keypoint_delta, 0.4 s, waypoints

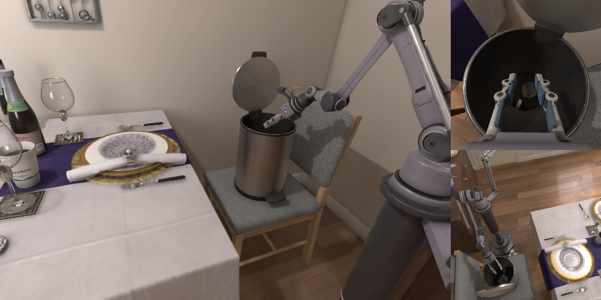R 224 427 1017, -49 73 47, 69 0 72, 37. Camera 504, 3 49 87, 100 -6 0

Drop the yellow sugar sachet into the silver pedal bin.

R504484496492500491507500507
